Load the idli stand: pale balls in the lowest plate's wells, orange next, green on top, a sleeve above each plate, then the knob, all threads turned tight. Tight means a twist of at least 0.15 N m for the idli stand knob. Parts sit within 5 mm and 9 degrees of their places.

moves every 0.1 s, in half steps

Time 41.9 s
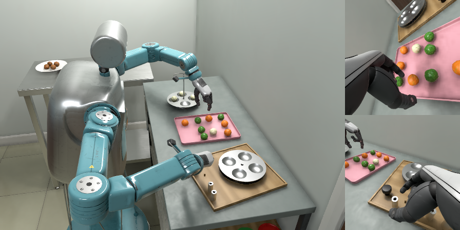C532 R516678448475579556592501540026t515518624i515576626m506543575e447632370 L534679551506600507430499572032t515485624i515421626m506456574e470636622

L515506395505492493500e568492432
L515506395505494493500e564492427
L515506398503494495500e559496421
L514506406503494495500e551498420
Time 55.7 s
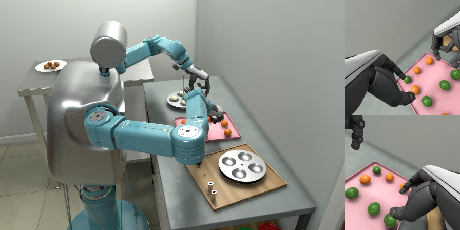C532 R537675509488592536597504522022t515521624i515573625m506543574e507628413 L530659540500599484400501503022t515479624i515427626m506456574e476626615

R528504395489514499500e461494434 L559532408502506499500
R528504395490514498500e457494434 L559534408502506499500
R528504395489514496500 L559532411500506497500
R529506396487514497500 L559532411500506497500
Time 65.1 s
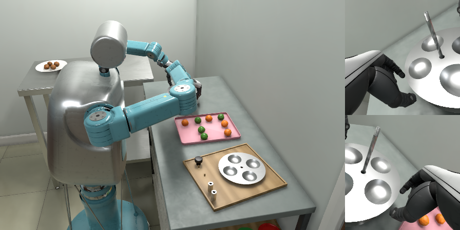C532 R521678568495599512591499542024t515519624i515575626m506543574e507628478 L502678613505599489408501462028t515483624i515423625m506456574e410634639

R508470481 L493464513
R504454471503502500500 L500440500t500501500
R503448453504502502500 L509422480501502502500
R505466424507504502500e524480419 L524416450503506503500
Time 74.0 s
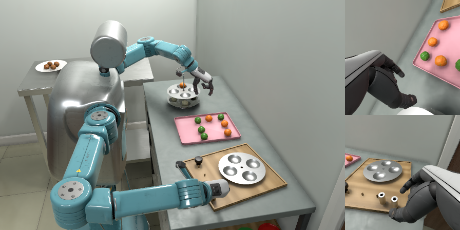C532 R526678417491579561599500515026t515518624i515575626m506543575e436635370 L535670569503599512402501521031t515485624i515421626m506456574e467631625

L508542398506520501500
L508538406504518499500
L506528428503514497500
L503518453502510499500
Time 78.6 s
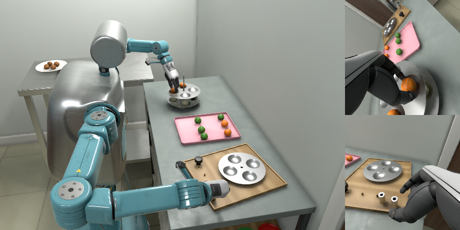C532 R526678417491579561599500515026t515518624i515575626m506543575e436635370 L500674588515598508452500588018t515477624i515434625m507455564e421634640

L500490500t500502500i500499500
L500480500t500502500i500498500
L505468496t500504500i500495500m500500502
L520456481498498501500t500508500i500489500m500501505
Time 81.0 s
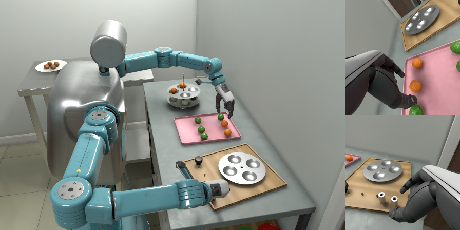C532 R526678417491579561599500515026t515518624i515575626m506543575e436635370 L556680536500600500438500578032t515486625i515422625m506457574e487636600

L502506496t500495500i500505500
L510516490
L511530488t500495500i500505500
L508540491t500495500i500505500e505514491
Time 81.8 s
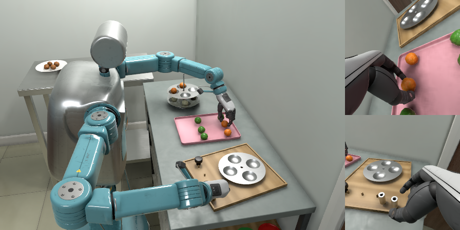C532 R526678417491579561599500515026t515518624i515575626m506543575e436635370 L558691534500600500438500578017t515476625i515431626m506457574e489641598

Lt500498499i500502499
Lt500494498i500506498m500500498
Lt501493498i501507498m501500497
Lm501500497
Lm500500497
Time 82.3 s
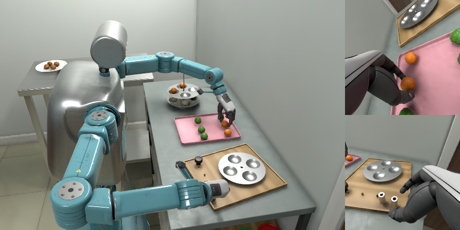C532 R526678417491579561599500515026t515518624i515575626m506543575e436635370 L558691534500600500438500578016t515475624i515432625m506457572e489641598

Lt500494499m500500497
L500492500m500500497
L500478500
L495454509m500500497
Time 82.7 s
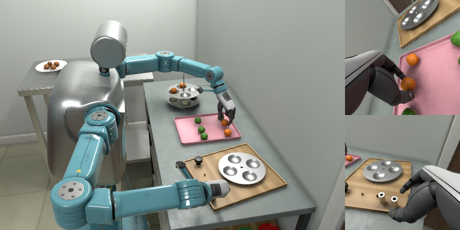C532 R526678417491579561599500515026t515518624i515575626m506543575e436635370 L558688534500600500438500578016t515475624i516432625m507457568e489640598

L486432527
L472430548
L458446573m500499498e458472568
L450466587e445482578
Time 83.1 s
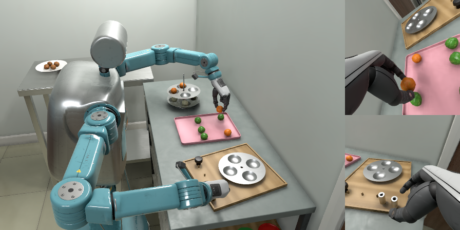C532 R526678417491579561599500515026t515518624i515575626m506543575e436635370 L553676543500600500438500578016t515475624i516432625m507456565e483634607

L446474595e437490577
L446474595e436494570
L446474595e431494564
L448476594e430496557
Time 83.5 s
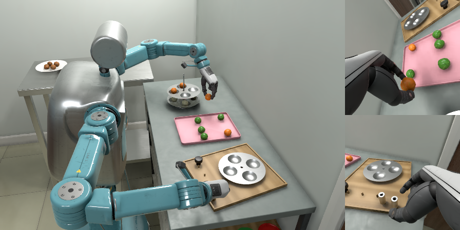C532 R526678417491579561599500515026t515518624i515575626m506543575e436636370 L540670566501600500438500578016t515475624i516432625m507456564e469633623

L448476594e428496551
L448476594e429498545
L446478595e429498540
L452498583e436504532
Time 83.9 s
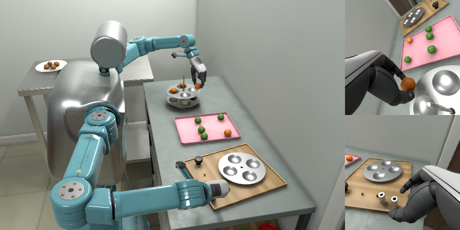C532 R526678417491579561599500515026t515518624i515575626m506543575e436636370 L529666585501600500438500578016t515475624i516432625m507456564e454632633

L464528563e446512523
L479546538e469514512
L491542515
L498528501
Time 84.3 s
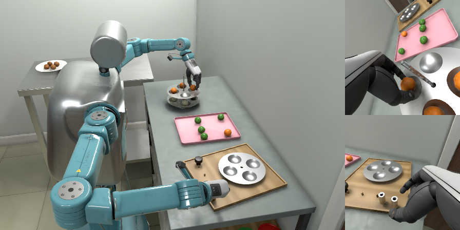C532 R526678417491579561599500515026t515518624i515575626m506543575e436635370 L525673592500600500438500578016t515475624i516432625m507456564e446635636

hold
L500504500
hold
hold
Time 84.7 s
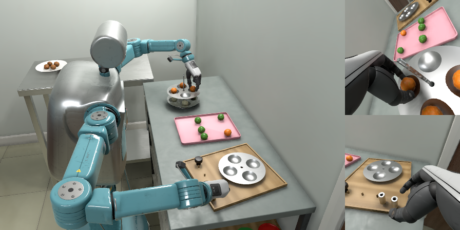C532 R526678417491579561599500515026t515518624i515575626m506543575e436635370 L525675592500600500438500578016t515475624i516432625m507456564e446635636

L500498500t501495499i500505499
L500496500t500498500i500502500
L500492500t500501500i500499500
L500490500t500501500
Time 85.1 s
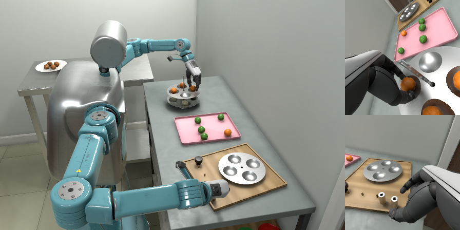C532 R526678417491579561599500515026t515518624i515575626m506543575e436635370 L525673592500600500438500578018t515476624i515431625m507456564e446635636

L502478499t500502500i500498500
L503466495t500503500i500497500m500500501
L511456473500494500500t500508500i500491500m500501505
L521456447500488500500m500500506
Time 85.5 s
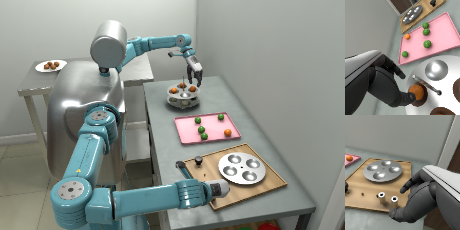C532 R526678417491579561599500515026t515518624i515575626m506543575e436635370 L527666588500600500435500576026t515482624i515425625m507457568e448633635

L534480421500484500500m500500506
L541508405500482500500i500498500m500500505e557488472
L543524398500480500500t500501500
L543524398499480498500
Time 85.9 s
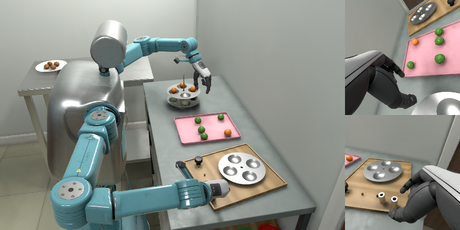C532 R526678417491579561599500515026t515518624i515575626m506543575e436635370 L535667569499600500426499567031t515485624i515422625m507457573e460631629

L542526399499478498500
L542526399500478500500m500500501
L543526398500478500500e572494433
L543524398499480498500
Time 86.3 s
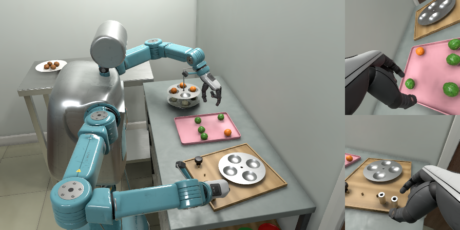C532 R526678417491579561599500515026t515518624i515575626m506543575e436635370 L543672550499600500417499556031t515485624i515422625m507457574e475630617

L543524398499480498500
L542524399499480498500
L540524400499478498500
L538524407502480499500e546502408
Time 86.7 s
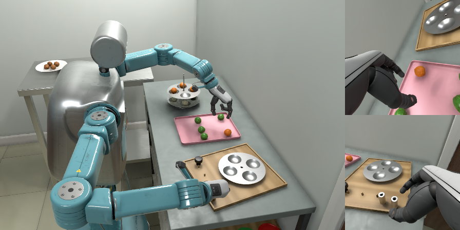C532 R526678417491579561599500515026t515518624i515575626m506543575e436635370 L553678526499600500409500542031t515485624i515422625m507457574e488631599

L530518429502486499500e533498424
L522510454499490498500
L511506478
hold
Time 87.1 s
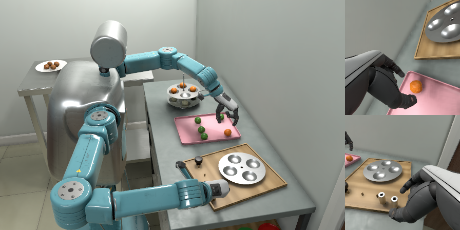C532 R526678417491579561599500515026t515518624i515575626m506543575e436635370 L556680518500600500407500536031t515485624i515422625m507457574e493632588

hold
hold
L507510496t500495500i500505500
L513522494
L512534493t500495500i500505500
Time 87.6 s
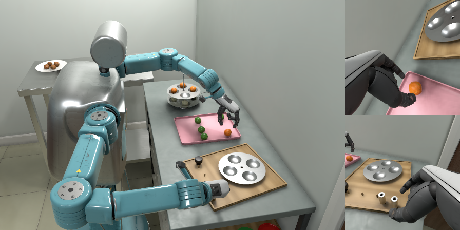C532 R526678417491579561599500515026t515518624i515575626m506543575e436635370 L558683517500600500407500537025t515481624i515426625m507457574e493633586

L507540496t500496500i500505500
L504540499t500496500i500505500
L502534499t500496500i500505500
L500522500t500496500i500505500
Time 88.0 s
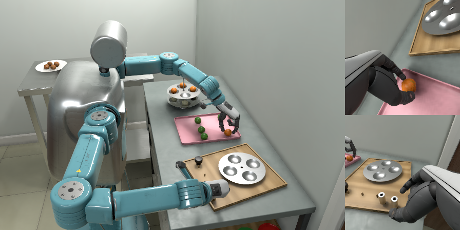C532 R526678417491579561599500515026t515518624i515575626m506543575e436635370 L559690516500600499407500537018t515477624i515431625m507457574e494638585

Lt500496500i500505500
Lt500498499i500502499
Lt501494498i501506498m500500497
hold
Li501506499m500500497
Lm500500497
L500498500m500500497
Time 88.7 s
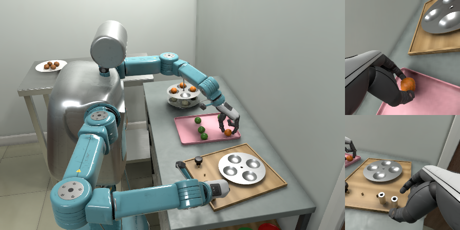C532 R526678417491579561599500515026t515518624i515575626m506543575e436635370 L559691516500600499407500537016t515476624i516432625m507456571e493638585

L500486500m500500497
L497468503
L489444514m500500497e495464519
L478430530
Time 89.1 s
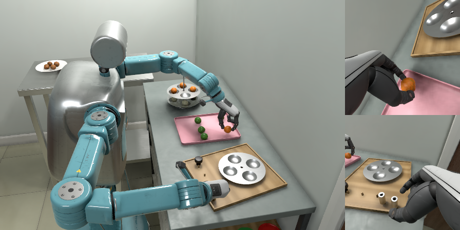C532 R526678417491579561599500515026t515518624i515575626m506543575e436636370 L558685517500600499407500537016t515476624i516433625m507456567e493634587

L462438554
L447458574i500506499m500499498
L439472586501500502500
L437476587e446484588
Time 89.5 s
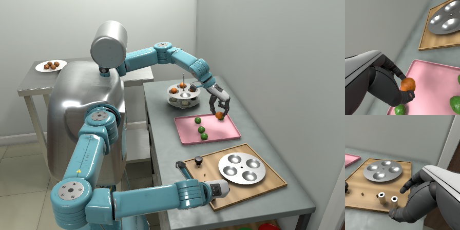C532 R526678417491579561599500515026t515518624i515575626m506543575e436636370 L548675532500600500407500536017t515476624i515433625m507455564e486630603

L439478586e439482583
L437478587
L437478587
L437480587
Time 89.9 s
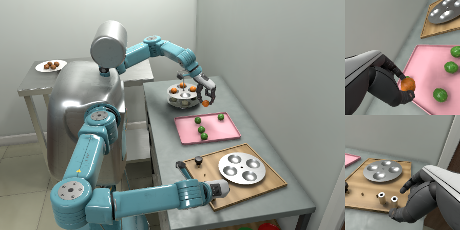C532 R526678417491579561599500515026t515518624i515575626m506543575e436636370 L535670550500600500407501536017t515476624i515433625m507455564e472627620

L437480587
L437478587
L439482586t499494499
L442490584
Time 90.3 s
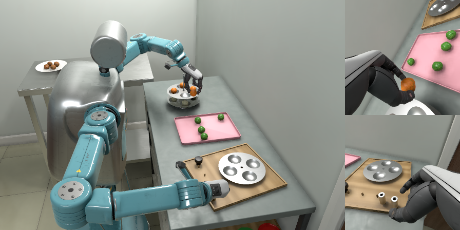C532 R526678417491579561599500515026t515518624i515575626m506543575e436636370 L522666568500600500407500536017t515476624i515433625m507455564e453628633

L453516566
L469542544
L485548520
L496536508
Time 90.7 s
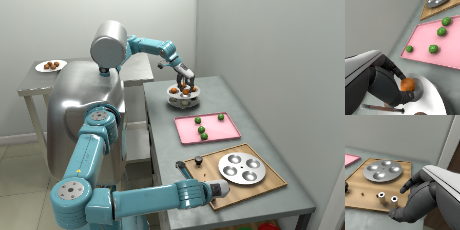C532 R526678417491579561599500515026t515518624i515575626m506543575e436636370 L514672578500600500407500537017t514476624i515433625m507455564e440632638

L498518501
L500506500
hold
hold
hold
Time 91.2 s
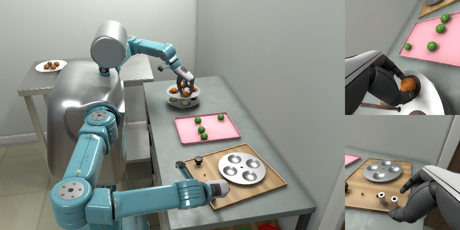C532 R526678417491579561599500515026t515518624i515575626m506543575e436636370 L514674578500600500407500537017t514476624i515433625m507455564e440633638

R514510517t500505500i500494500 L500498500t501497500i501503499
R525522531 L500496500t500499500i500501500
R524534529t500505500i500494500 L502494499t500501500i500499500
R514538517t500504500i500494499 L502490499t500502500i500498500e498488501
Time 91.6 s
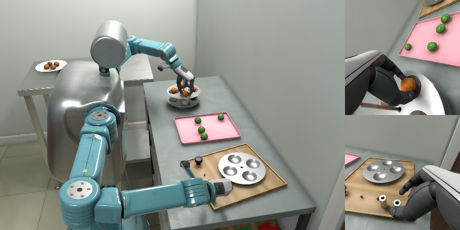C532 R530682422490579561599500515019t515523624i515570626m506543575e441635370 L514674578500600500407500537018t514477624i515432626m507455564e440632638

R505538506t500504500i500494500 L500478500t500502500i500498500
R501532502i500495500 L497462503i500496500m500501503
R500520500t499504500i500495500 L483444511497494500500m500501506
Rt500504500i501494500 L466428525496488501500t501500500m500500506
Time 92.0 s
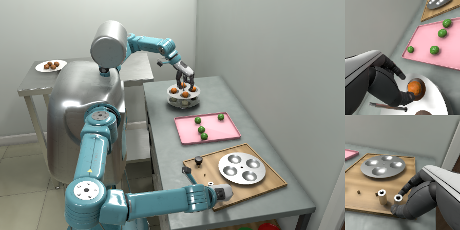C532 R531688423490579561599500515012t515526624i515564626m506543575e444636370 L514668578500600500407500536021t514478624i515429625m507456566e439629638

Rt500504500i501494500 L443430541493480501500m500500506
Rt500504500i501494500 L426444555490474500500
Rt500502500i500497499 L421458567488472502500t500501500m499500503
R500496500t501507498i501493497m500500498 L424468578487470503500
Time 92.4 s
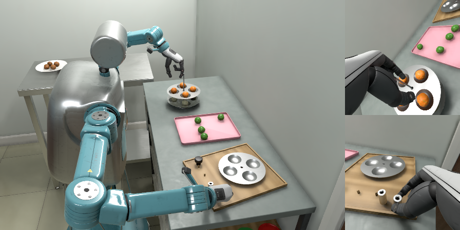C532 R530688422491579561599500515007t515529625i516559626m506543575e444636370 L499654589501600493402502519021t515478624i515427625m506456573e421630640

R500484500t501512496i502489495m500500497 L434480590487468503500m500500501
R500464500t501513496i502488496m500500497 L442492599487468503500
R499434506t501513496i502488496m500500497 L453504603488470502500e418532482
R498414517m500500497 L464512599490474503500
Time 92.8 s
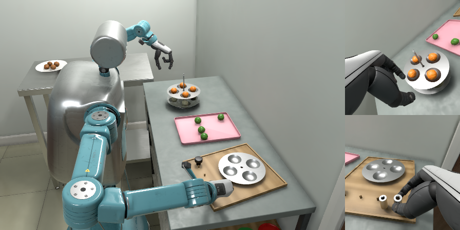C532 R530681423491579561599500515005t515531624i516558625m507544571e442635370 L487651609502599483400502496022t515479624i515427625m506457574e400636637

R495422548500496500500m500500497 L478512577491480502500
R493442580500494500500m500500497 L488510551496486501500
R491462603501492502500 L495506525
R490474611501492502500t502512497m500500497
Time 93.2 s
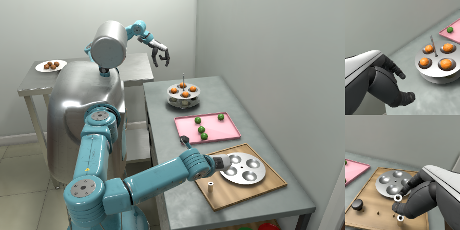C532 R529668434489579560598500518005t515531624i517558625m507544568e446634370 L484653620503598479401500485022t515479624i515427625m506457574e393639635

R490480614500490500500
R490482614500490500500m500500497
R490480614500492500500
R488480615501492502500e586496526
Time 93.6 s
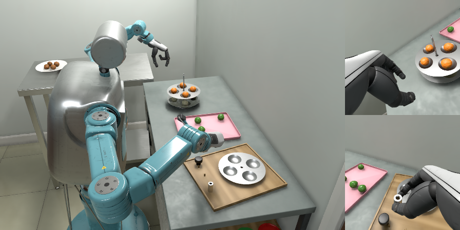C532 R527664461484579559597501525005t515531624i517558625m507544564e461634373 L483653621503598480401500485022t515479624i515427625m506457574e393639635

R488480615503492500500m500501498e590490535
R489480613502492499500e592486544
R489480613500492500500e596482558
R490480614500492500500e597482568
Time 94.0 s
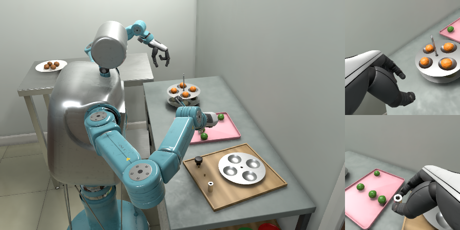C532 R524659485481579558595501531006t515531624i517558625m507545563e481631383 L484653621503598480401500485022t515479624i515427625m506457574e393639635

R488480615502492499500e592484575
R489482613501492502500e585480585
R489480613501492502500
R489480613502492499500
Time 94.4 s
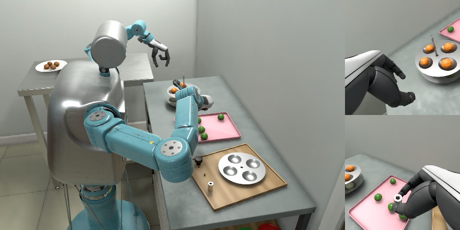C532 R521655509476579557593501537006t515531624i517558625m507545562e499627400 L484653621503598480401500485022t515479624i515427625m506457574e393638635

R490480614502492499500
R490480614502492499500e550478606
R490480614500492500500
R489480613500492500500
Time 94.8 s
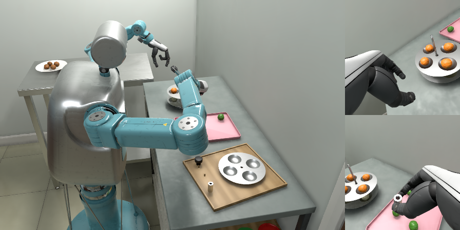C532 R519652530474579556591500542006t515531624i517558625m507545562e510623423 L484653621503598480401500485022t515479624i515427625m506457574e393638635

R489480613502492499500
R487480614502492499500e512482609
R488480615502492499500e503482611
R490480614502492499500e494484610
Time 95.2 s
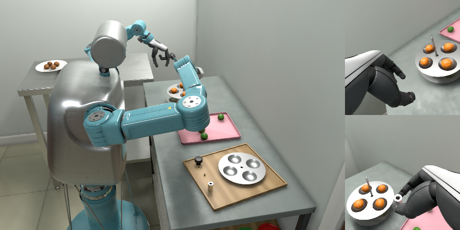C532 R516647557470579554588501548006t515531624i517558625m507545562e513620447 L484653621503598480401500485022t515479624i515427625m506457574e393638635

R491480613502492499500
R490480611500492500500e476484610
R489482607500492500500e467478605
R492484597502494499500t503512497e462482593
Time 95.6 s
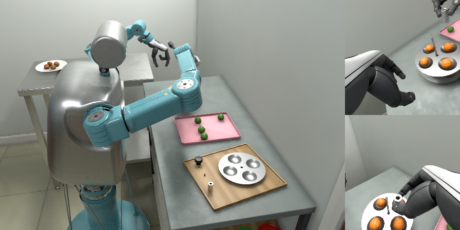C532 R514643580466579551584501554006t515531624i517558625m507545562e508616470 L484653621503598480401500485022t515479624i515427625m506457574e393638635

R496498568503496497500
R499514534502498499500 L500500500
R502514512
hold
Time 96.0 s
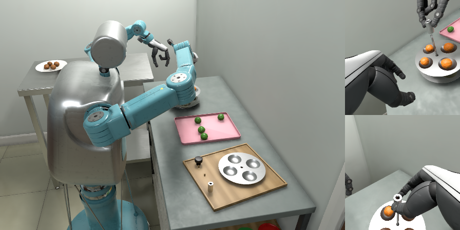C532 R513644590466579551583501555006t516531624i517558625m507545562e505617479 L484653621503598480401500485022t515479624i515427625m506457574e393638635

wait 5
R502500499
hold
hold
hold
R500502500
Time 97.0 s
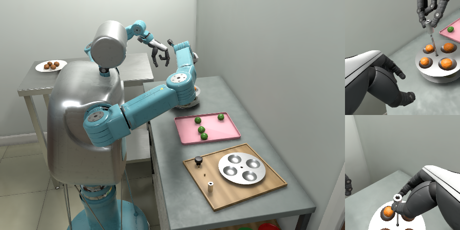C532 R513644590466579551583500555006t516531624i517558625m507545562e505617479 L483653621503598480401500485022t515479624i515427625m506457574e393638635

R500506500
R500510500
R500512500
R500514500
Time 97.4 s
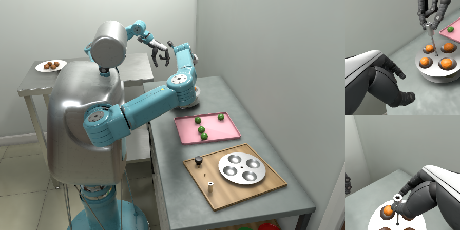C532 R513646590466579551583500555006t516531624i517558625m507545562e505618479 L483653621503598480401500485022t515479624i515427625m506457574e393638635

R500516500
R500526500
R500538500
R500558500
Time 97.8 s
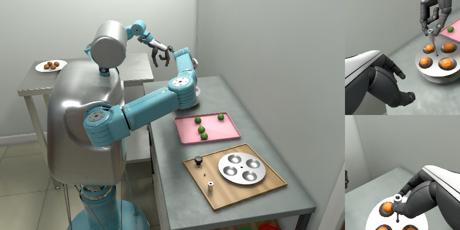C532 R513653590466579551583500555006t516531624i517558625m507545562e506621479 L483653621503598480401500485022t515479624i515427625m506457574e393638635

R499572498e507532496
R499578498e506532495
R500570500e505542496
R500552500e504544499
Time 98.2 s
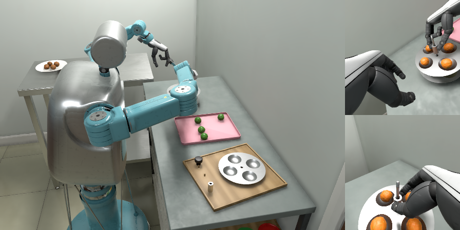C532 R513668590466579551583500555006t516531624i517558625m507545562e507628478 L483653621503598480401500485022t515479624i515427625m506457574e393638635

R499532498e503534500
R499514498
hold
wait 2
Rt500506498i500493498
